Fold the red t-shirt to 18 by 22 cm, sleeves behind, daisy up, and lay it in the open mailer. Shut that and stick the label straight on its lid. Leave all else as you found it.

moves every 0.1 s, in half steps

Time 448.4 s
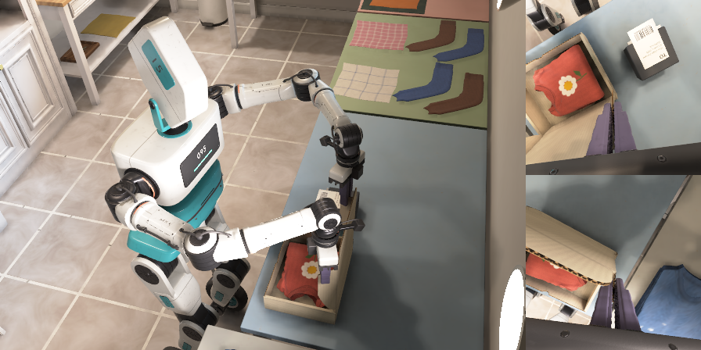C544 R523808460500600500505500400005e450751446 L544807531500600500560500580005e520745601

R498500506500510500500 L496500496500488500500
R498500506500514500500 L496500496500486500500
R500500508502516500500 L496500494500486500500
R500498508502516500500 L496500494500484500500
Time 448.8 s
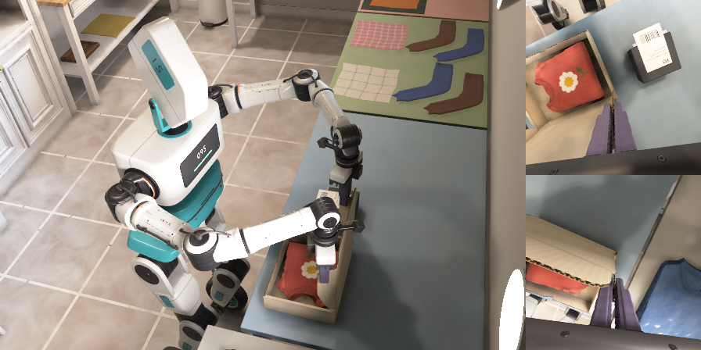C544 R522808461500600500494500400005e449751446 L543807530500600501551499586005e519745601

R501498510500518500500 L496500492498480500500
R503500510500522500500 L495500490498478500500
R503500512502524500500 L495500490500476500500
R503500512502526500500 L495500490500474500500
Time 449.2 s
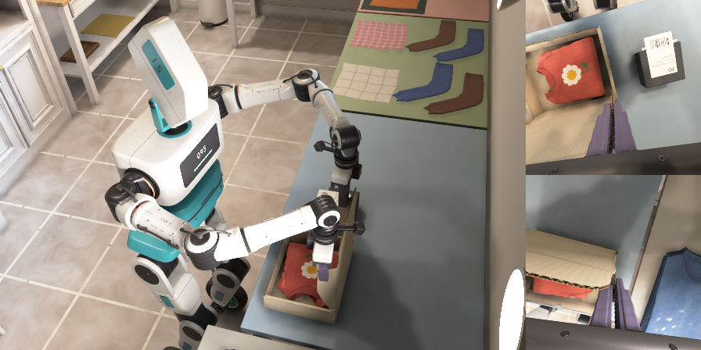C544 R523808463500600500478500402005e450751447 L542807529500600500536500593005e519744600

R503498512500528500500 L497500488500472500500
R505498514500530500500 L497500488500470500500
R505500514500530500500e504492508 L497500488498470500500
R505500512502528500500 L497500488498472500500e498492494
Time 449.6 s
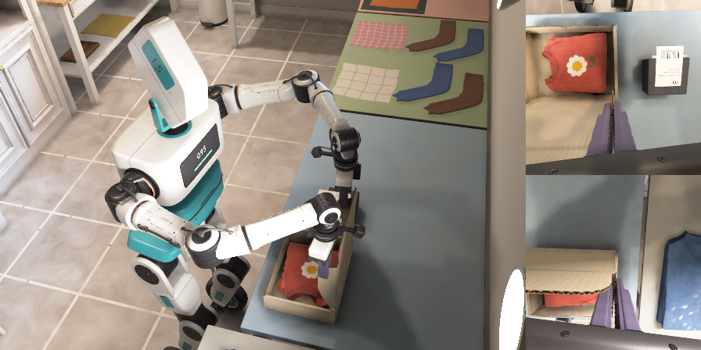C544 R523808465500600500457500410005e451750448 L542807527500600500515500599005e519744598

R507498510500528500500 L497500488500472500500
R507500510500528500500 L499500488500472500500
R505500510500526500500 L499500488500474500500
R505498510502522500500 L499500490500478500500
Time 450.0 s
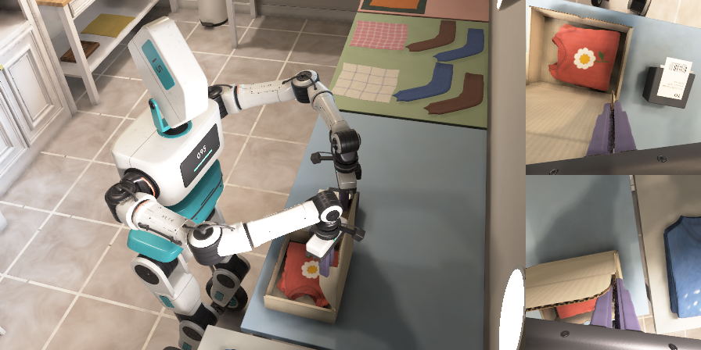C544 R524808467500600500439500421005e452750449 L542807525500600501494499600005e519743596

R507498510502520500500 L499500490500480500500
R506498508500518500500 L500500492498482500500
R504498508500516500500 L500500494498484500500
R504498506500514500500 L500500494500486500500
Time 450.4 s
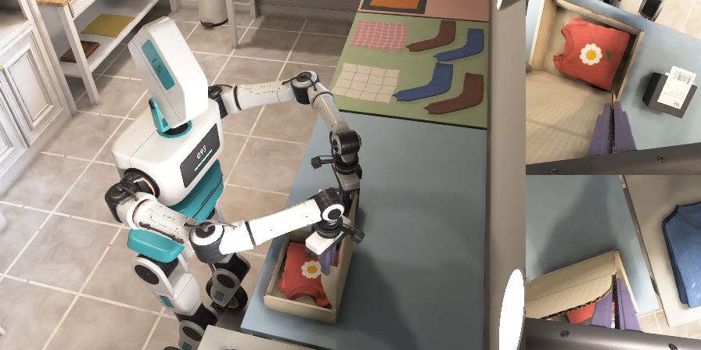C544 R525808468500600500429500430005e453750451 L542807524500600500480500598005e519743595

R504500506500512500500 L500500492500488500500
L500500494500492500500
R500498504500502500500
hold
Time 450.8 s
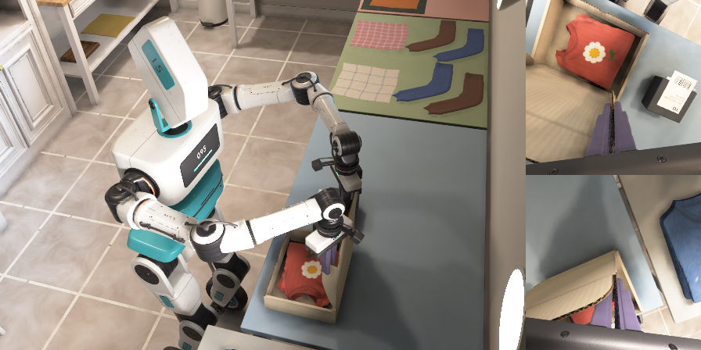C544 R525808468500600500424499434005e453750451 L542807523500600501473499596005e518743594

hold
R500500502502494500503 L498500500498506500504
R500500500502488500504 L498500500498510500500
R500500500500486500500 L498500500500514500500
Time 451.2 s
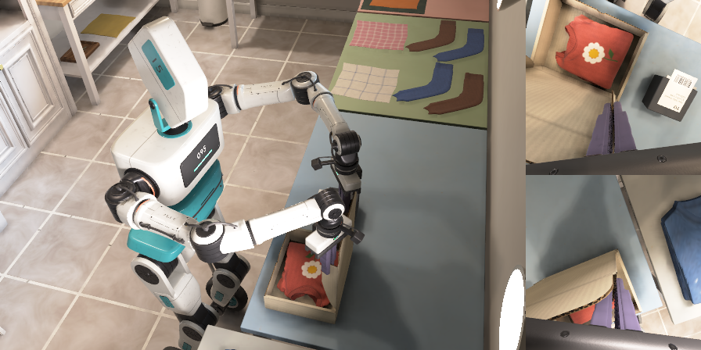C544 R525808468500600500427500432009e453750451 L542807523500600500477500597005e519743595

R500500498500486500500 L498500500500516500506
R498500498500484498500 L500500502500518500500
R498500498500482498505 L500500504500518500503
R498500498500478500500 L500500504500520500500
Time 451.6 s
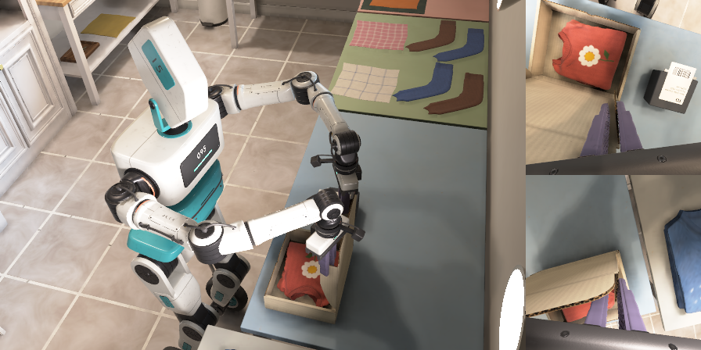C544 R525808468500600500436500423014e452750450 L542807524500600500490500599014e519743595

R498500496500476502503 L500500504500524500503
R498500496500476500500 L500500504500524500500
R496500498500476500503 L498500504500524500503
R496500496500476500500 L498500504500524500500
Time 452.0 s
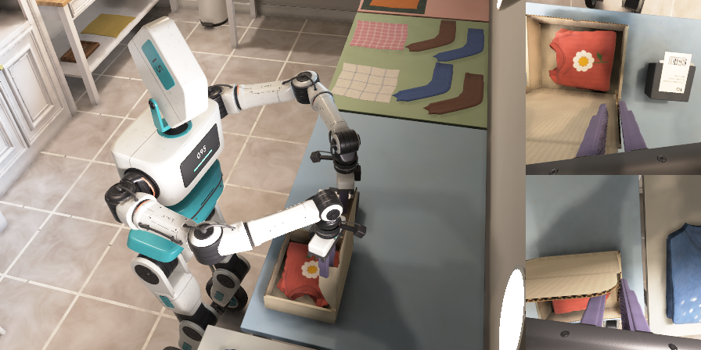C544 R524808467500600500451500413020e452750450 L542807525500600500508500600020e519743596

R498500498502476500500 L500500504500524500500
R498500498500478500503 L500500504500522500500
R498500498500480500505 L498500502500520500504
R498500496500484500500 L500500502500518500500
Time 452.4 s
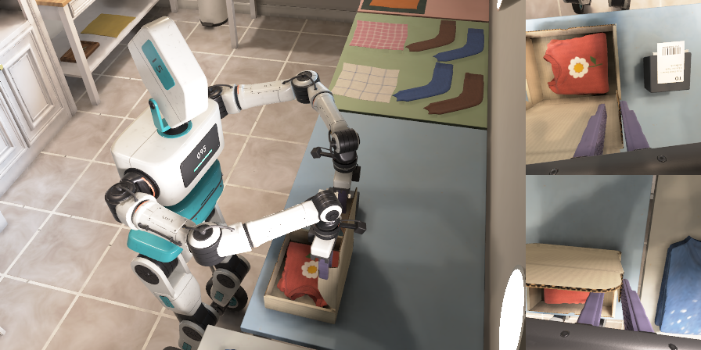C544 R524808467500600500465500406025e451750449 L542807525501600500523500597024e519744597

R498500496500486500500 L500500504500514502500
R498500498500486500500 L500500504500512502500
R498500498500488500500 L500500502500510500500
L500500500500506500500
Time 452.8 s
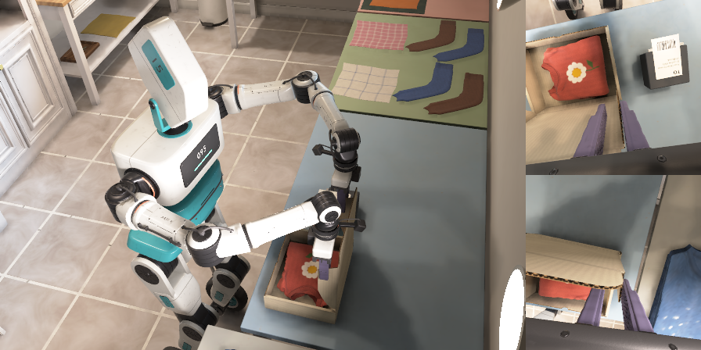C544 R523808466500600500476500403025e451750448 L542807526500600500534500594024e519744597

R500500500
hold
hold
R500500498500494500500
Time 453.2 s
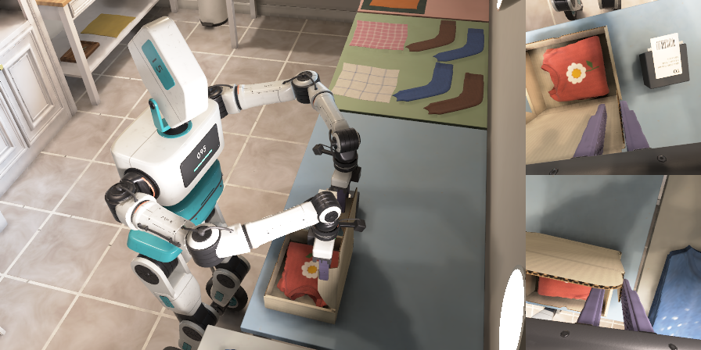C544 R523808466500600500478500402025e451750448 L542807526500600500535500594024e519744597

R500500496500488500500
R498500496500486500500
R498500494500484500500
R498500494500480500500
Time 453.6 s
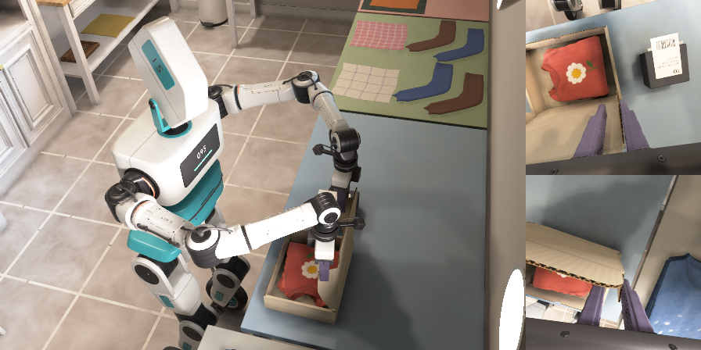C544 R523808465500600500490500401025e450750448 L542807526500600500535500594024e519744597

R498500492500476500500
R498500492500474500500
R498500492500474500500
R499500490500474500500
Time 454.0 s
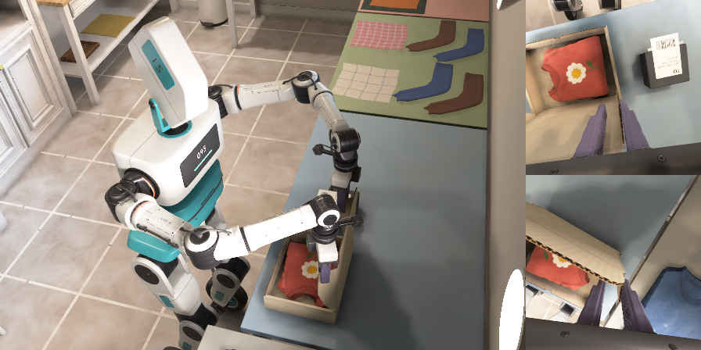C544 R522808463500600500510500400025e450750447 L542807526500600500535500594024e519744597

R499500490500476500500
R500500492500480500500
R500500494500482500500
R500500494500484500500
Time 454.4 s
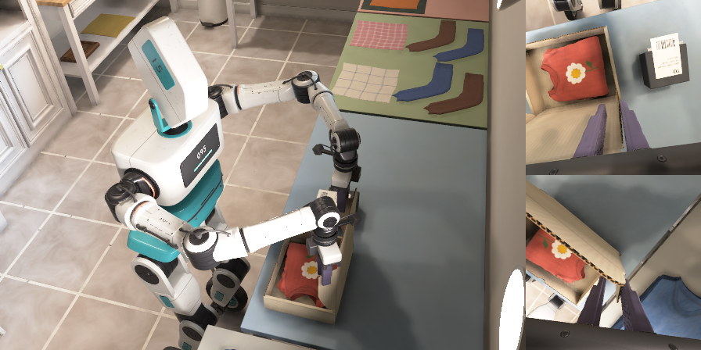C544 R522808462500600500525500403025e449750446 L542807526500600500535500594024e519744597

R500500494500488500500
R500500496500494500500
hold
hold
R500494500 L500500502500504500500
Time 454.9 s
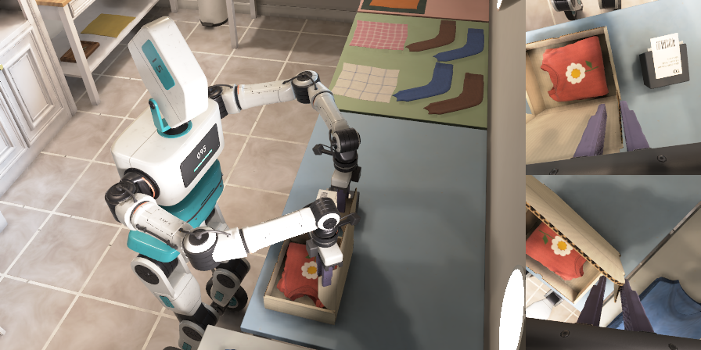C544 R522808461500600500529500404025e449750446 L542807526500600500535500594024e519744597

R498488500 L500500502500508500500
R498484500 L500500504500512500500
R498482500 L500500504500514500500
R498482500 L500500506500518500500
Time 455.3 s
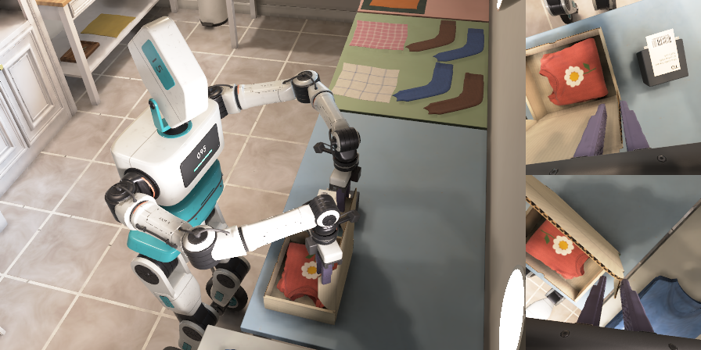C544 R522804461500600500529500404025e449749446 L542807527500600500543500590024e519744598

R498480500 L502500508500522500497
R498478500 L503500510500526500500
R500474500 L503500512500528500495
R500472500 L505500514500532500500
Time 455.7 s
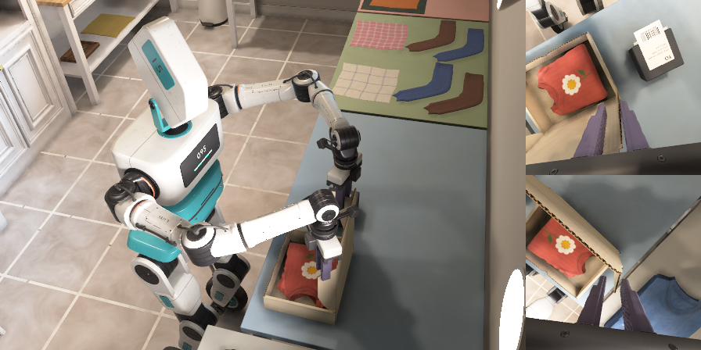C544 R522800461500600500529500404025e449746447 L542807529500600500557500582024e519745600

R498470500 L507500514500534500500
R498468498 L507500512500532500500
R500466500500502500497 L509500509500528500497
R502464502500506496500 L509500509500522500500
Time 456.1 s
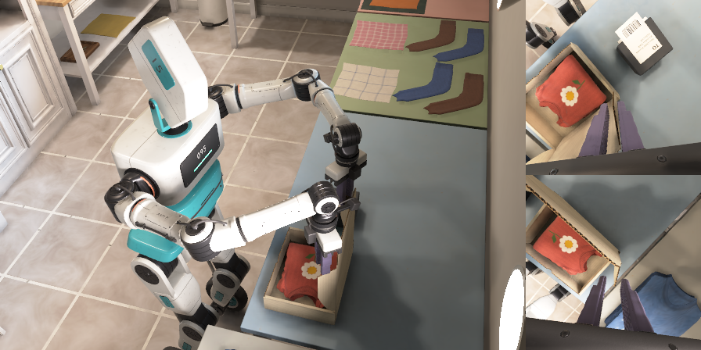C544 R521792461500600500528500404025e449743448 L544807532500600500577500564016e520745602

R504462504497512490500 L509502509500518500500
R507462510497516486500 L506500506500514500500
R511462515497518484491 L504500504500512500500
R513462519497520482500
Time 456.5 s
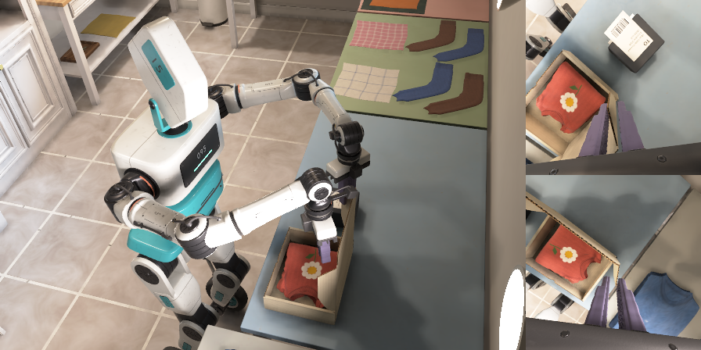C544 R523784463510599498517496402013e447739447 L545807533500600500584500554016e520746603

R518464525497520480496 L502500500500502500495
R524466533497522476500 L500500500
R530470538498522472500 L500500500500500500493
R535472542498522472500
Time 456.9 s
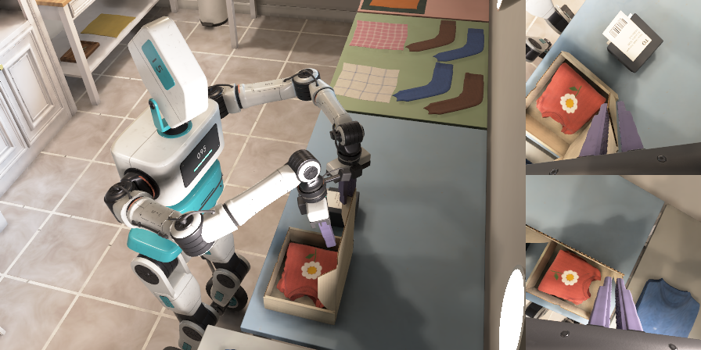C544 R528777470527596492500492400008e445736446 L545807533500600500585500553008e520746604

R537474542498520472492
R537482540500518474500
R536492532500518474500 L500500500500500500491
R536500524500516476500
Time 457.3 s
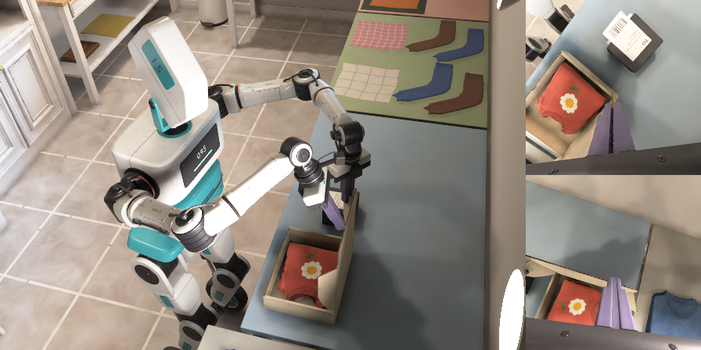C544 R536772478544589486483493402000e446734448 L545807533500600500584500554002e520746604

R535506518503514478500
R533510512503514480500
R529514510503512482500
R521512509501508484500
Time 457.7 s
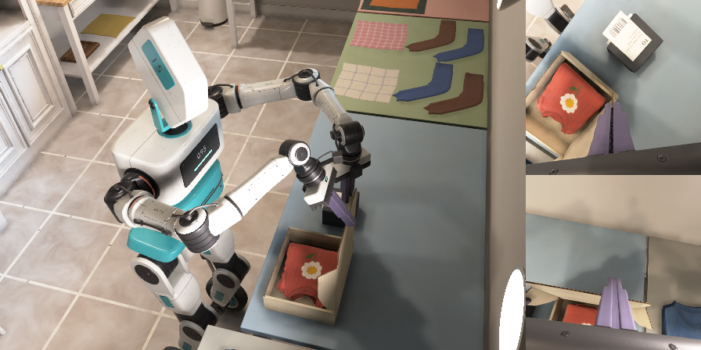C544 R543774481555582483472498404000e447737448 L545807533500600500584500553002e520746604

R514512505501504488500
R508512501500502494500
R506514500500502496500
R504512502
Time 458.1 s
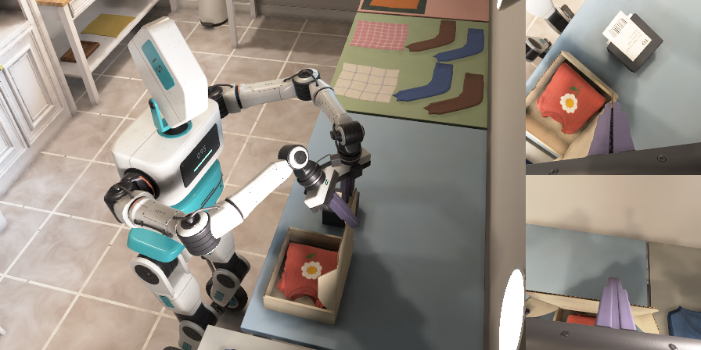C544 R545777482560578481470500405000e448739448 L545807533500600500584500554002e520746604

R504512502500500498500
R502510502
R502510500
R500510498498500498500
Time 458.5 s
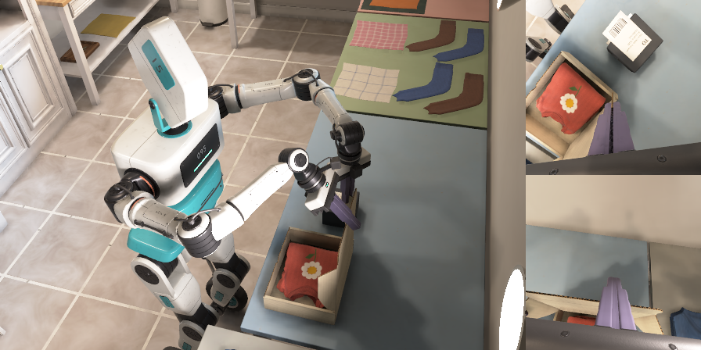C544 R546779482561577481470501405000e448740448 L545807533500600500584500554002e520746604

R500508498
R500504500
hold
hold
R496500502
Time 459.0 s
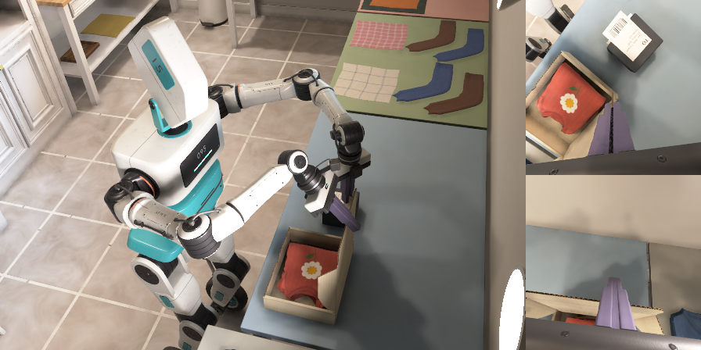C544 R546781482561577481470500405000e448740447 L545807533500600500584500554002e520746604

R492498502
R492498502
R490498503
R490498503
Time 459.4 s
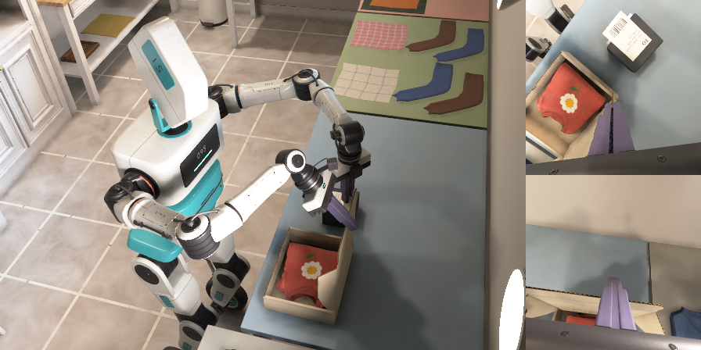C544 R544780483561577481470500405000e447740447 L545807533500600500584500554002e520746604

R490498505
R488500505
R488500505
R488500503
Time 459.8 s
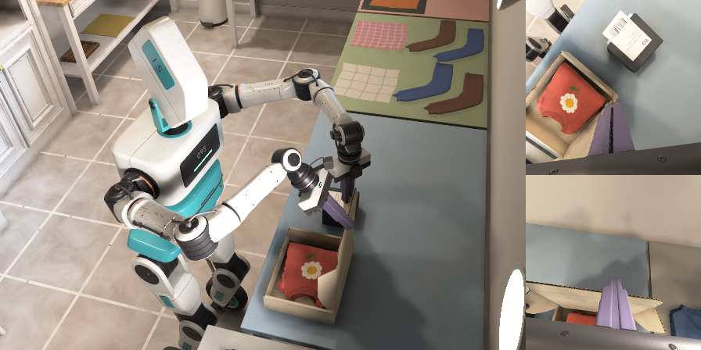C544 R542780483561577480470500405000e446740446 L545807533500600500585500553002e520746604

R486502505
R486502505
R484504505
R484506505
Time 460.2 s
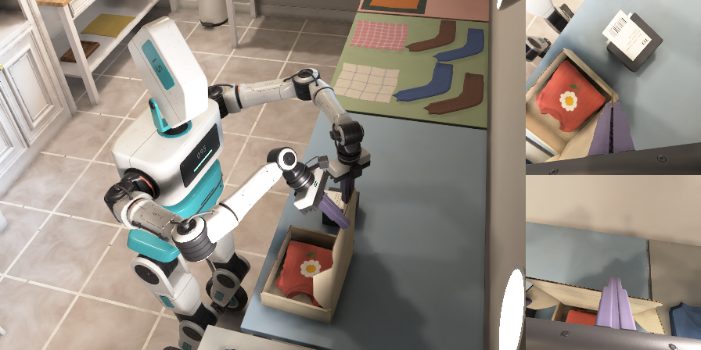C544 R539780484562576481470500405000e445739445 L545807533501600500585500553002e520746604

R484508505
R482512505
R482514505
R482518503
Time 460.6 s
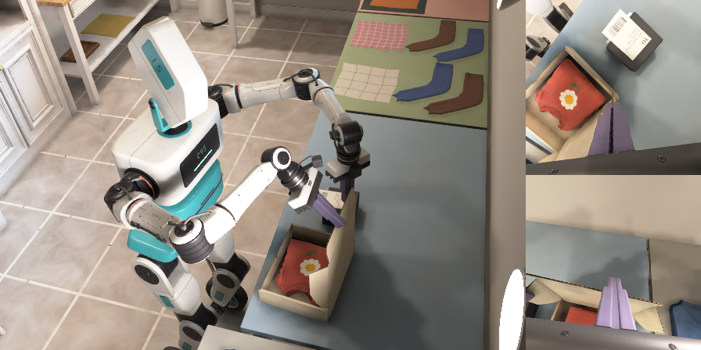C544 R536780486562576480470500405000e444740443 L545807533501600499585499553002e520746604

R482522503500500502500e494498494
R482526503500500502500e494502492
R484528503500500500500
R486528503
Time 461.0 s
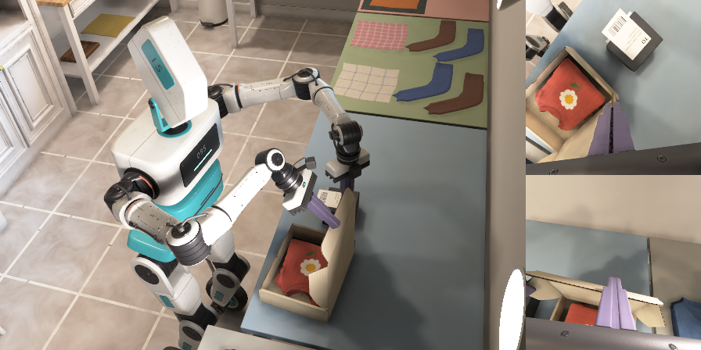C544 R532783487564575481470501405000e442740442 L545807533502600499585499553002e520746604

R488526503498500500500
R488526501498500498500
R490526503498500498500
R492526500498500498500
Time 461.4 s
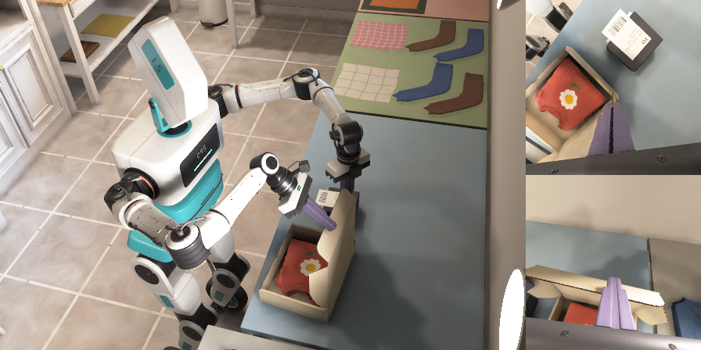C544 R530786487566572480470500405000e442741440 L545807533501600499585499553002e520746604

R492528500
R494520502500500500500
hold
R496516500
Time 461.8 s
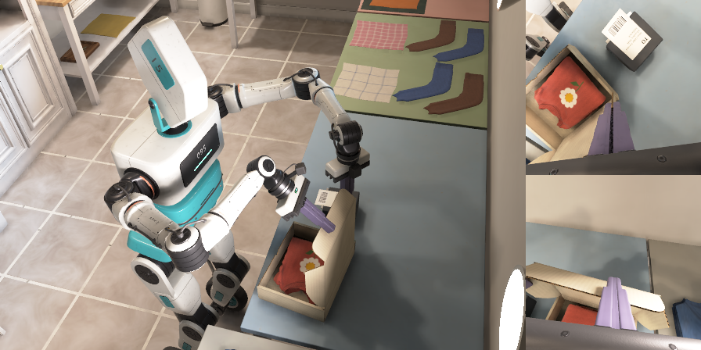C544 R530787487568570479470500405000e441742440 L545807533502600499585499553002e520746604

hold
hold
R496518500
R494520500
R494520500
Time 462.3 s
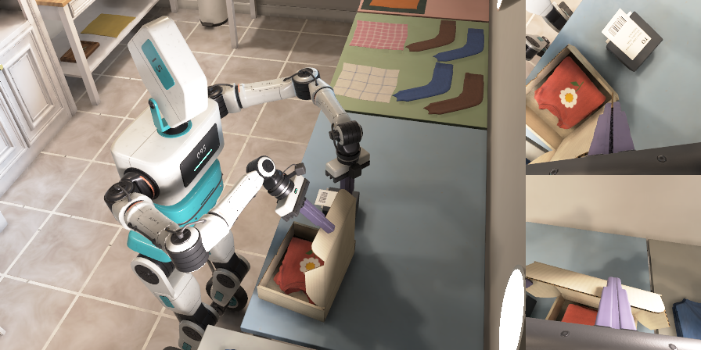C544 R529788488568570479470500405000e441743440 L545807533502600499585499553002e520746604

R494520500
R492522502
R492524502
R494520502
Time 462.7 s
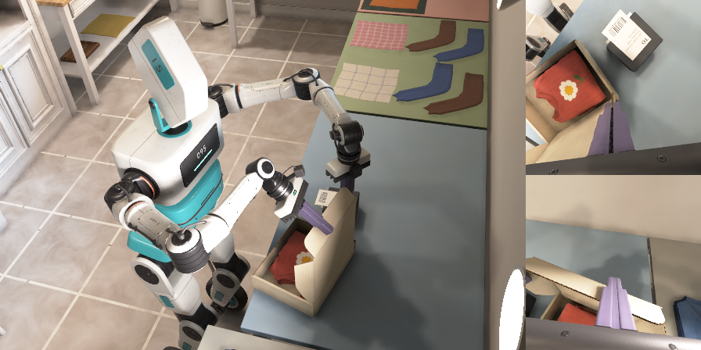C544 R529790488568571479470500405000e441743440 L545807533501600499585500553002e520746604

R496516500
R494520500
R494522500
R496526500
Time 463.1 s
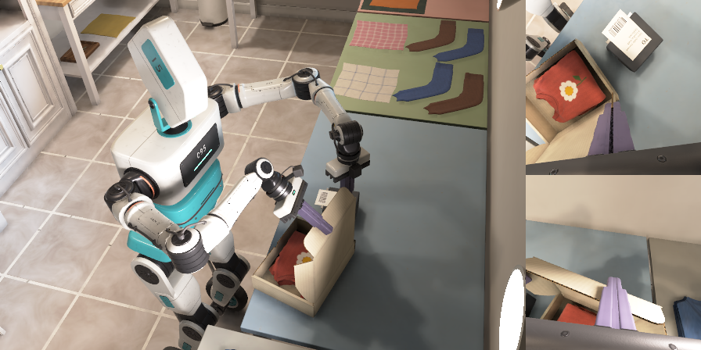C544 R528790488568570478470500405000e441744439 L545807533501600499585500553002e520746604

R496528500
R496530500
R496532500
hold
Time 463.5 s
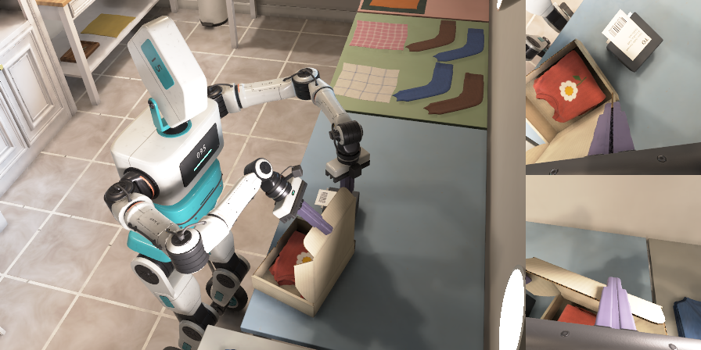C544 R528790488569569478469500405000e441744439 L545807533501600499585500553002e520746604

hold
R496528500
R498524498
R498518498
R500514498
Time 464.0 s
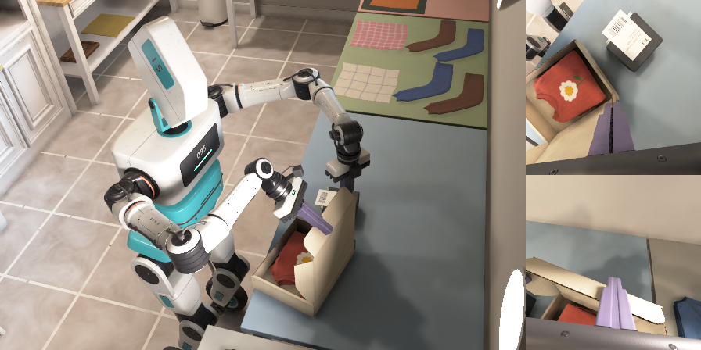C544 R528790488568570478470500405000e441744439 L545807533501600499585500553002e520746604

R500510498
R502504496
R506500494
R511496491
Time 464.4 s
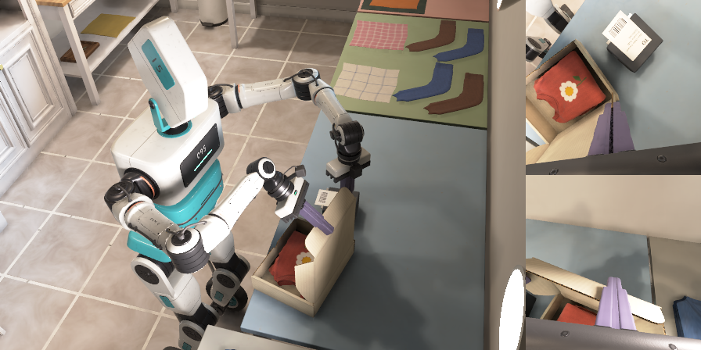C544 R529789487567571479470500405000e441744440 L545807533500600500585500553002e520746604

R515492489500500502500
R519490487
R519488485
R517486487502502500500
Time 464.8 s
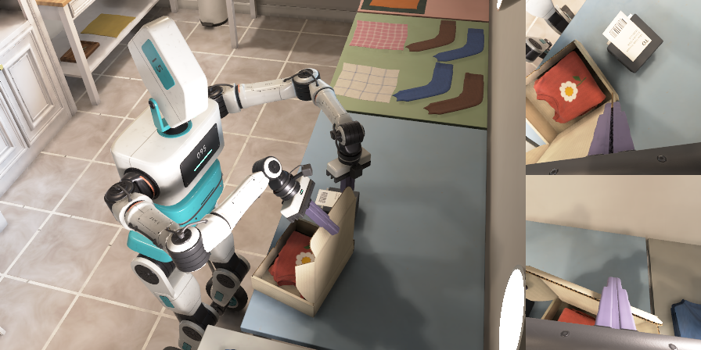C544 R533787485566572479470500405000e442743440 L545807533500600500585500553002e520746603

R515480491504504500500
R514474495506504502500
R510472495508506503500
R506472498510508503500e500480508
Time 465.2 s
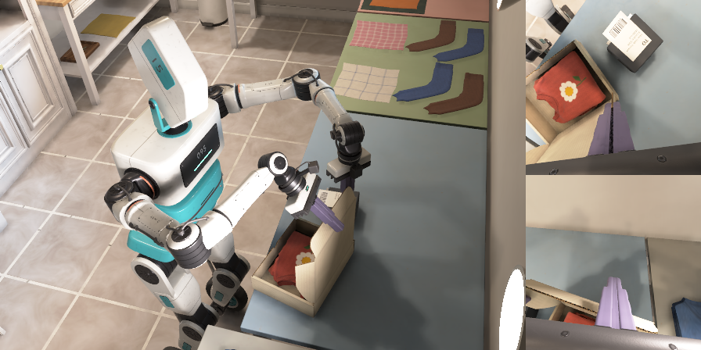C544 R535782484564574480466504406000e442741441 L545807533500600500585500553002e520746603

R502472500514512503500e500482508
R500474502518514505500
R498476504520516507500
R498478506520516507500
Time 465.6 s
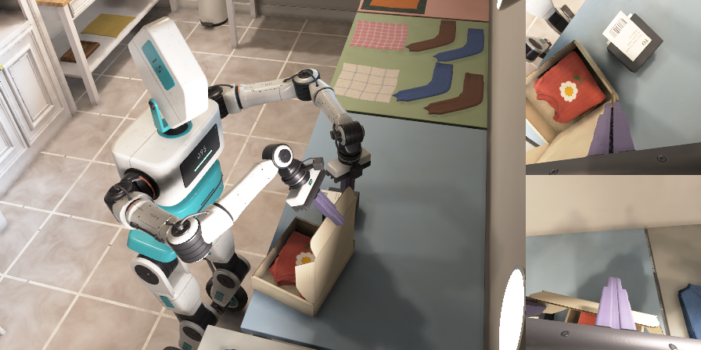C544 R535776484559579484457514411000e443738443 L545807533500600500585500553002e520746603

R498486504512510505500
R500494502504504502500
hold
hold
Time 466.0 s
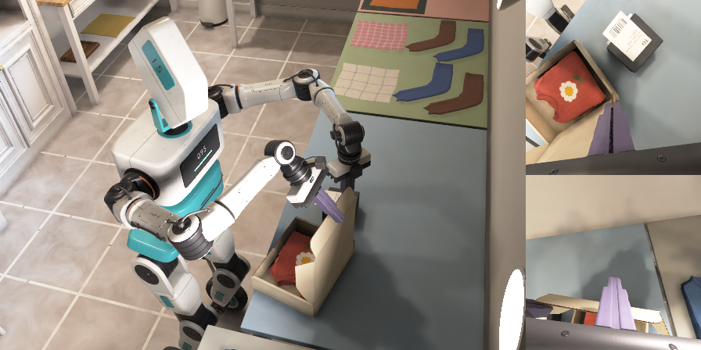C544 R535774485557581486452518414000e444737444 L545807533500600500585500553002e520746603

R498498502510506499510
R496496504520512501507
R494494506524516502500
R495494508524516502509
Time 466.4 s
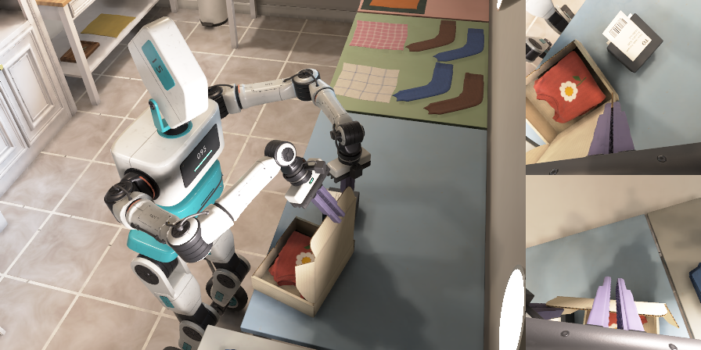C544 R534773486555583492444530422010e443738443 L545807533500600500585500553002e520746603

R495496508524514502500
R495496508524514502500
R495496508522516503506
R495498508522516503505
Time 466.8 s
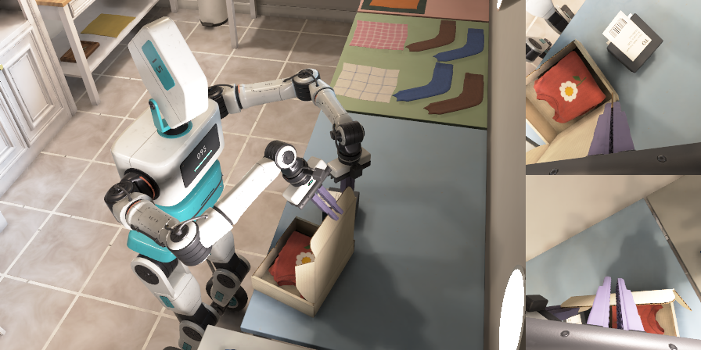C544 R533772488553585501435541436013e443740442 L545807533500600500585500553002e520746603

R495500508524514502500
R493498508524514502503
R493498510522516503500
R493500512522514503503
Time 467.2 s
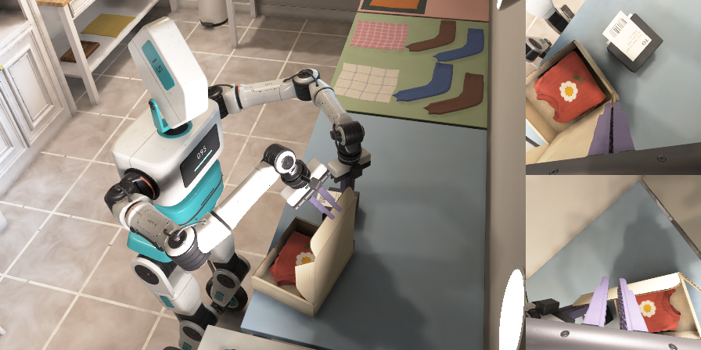C544 R531772490552585510428550452019e442742440 L545807533500600500585500553002e520746604

R493502510524514502500
R493502510524516502503
R493502512524516502500
R491502513522514503503
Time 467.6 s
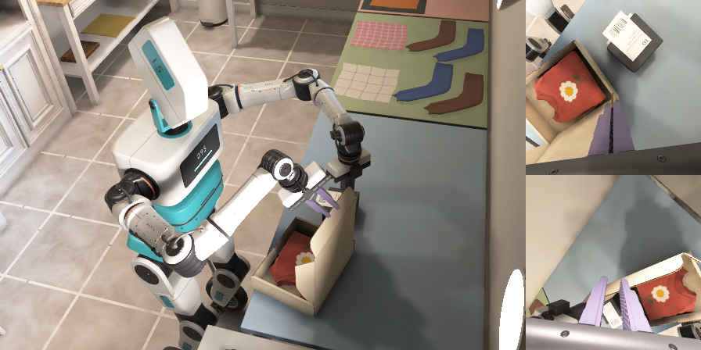C544 R530773492552583519422556470025e440745438 L545807533500600500585500553002e520746603

R491502511522514503500
R493500510524514502504
R493502510524514502500
R493502510524514502500
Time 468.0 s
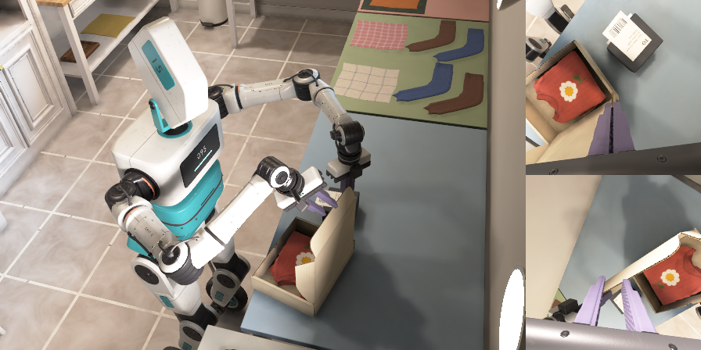C544 R528773495553580528419558489029e437749435 L545807533500600500585500553002e520746604

R495502510524514502500
R495502508522516503504
R494502506522516503500
R496502506524514502500
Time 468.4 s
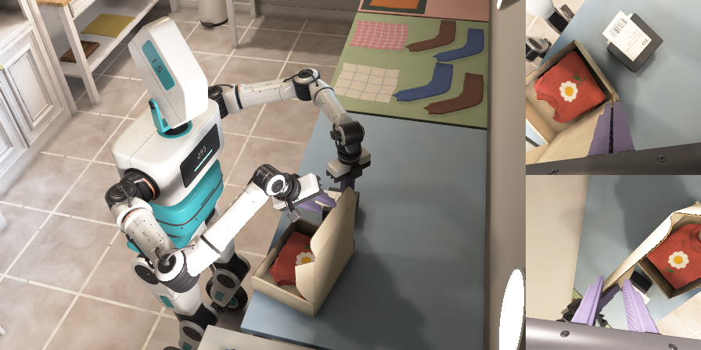C544 R527773496555575536418556509033e434753432 L545807533500600500585500553002e520746603

R496504506524514502500
R497504508524514502503
R496504506522514503500
R496504506522514503500
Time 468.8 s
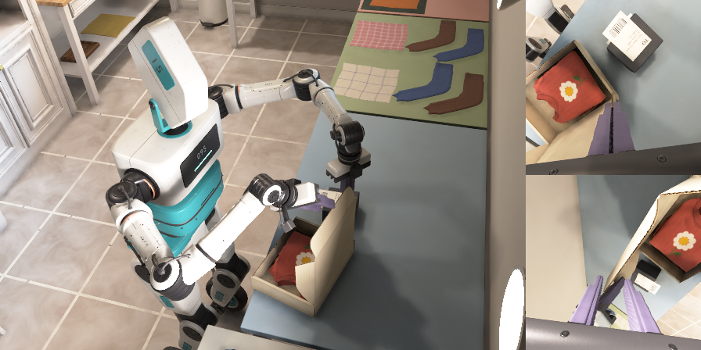C544 R526774498558570542419551528036e431757430 L545807533500600500585500553002e520746604

R496504506524516502500
R496506506524516502504
R498506504524514502500
R498504504522512503500
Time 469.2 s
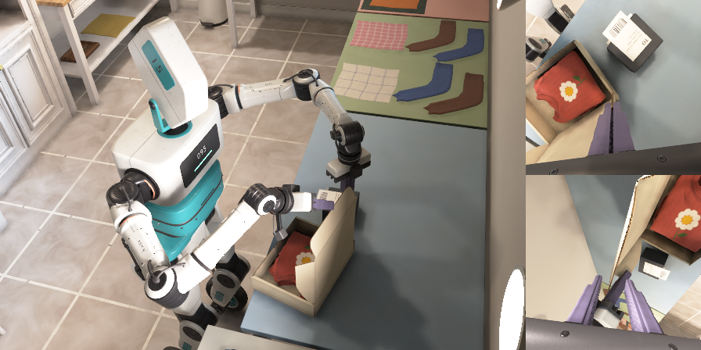C544 R525775499562563547422543546040e427762428 L545807533500600500585500553002e520746604

R498504502512508501500
hold
hold
hold
R502504498
